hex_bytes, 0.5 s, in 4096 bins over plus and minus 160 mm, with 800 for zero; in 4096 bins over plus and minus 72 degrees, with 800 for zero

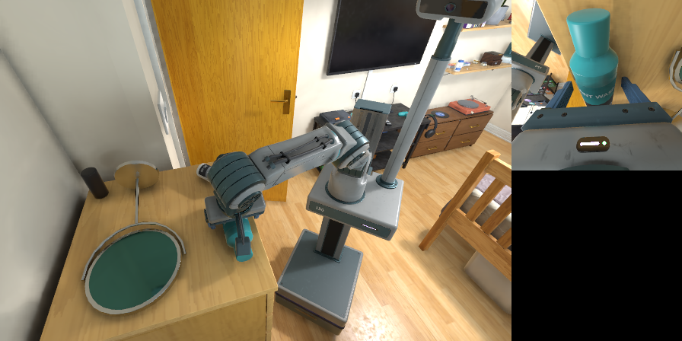R -58 456 368, -11 91 40, -96 1 -28, 92. Camera 481, -1 64 76, 100 2 0

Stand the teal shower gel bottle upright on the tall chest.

80480380380080080091E
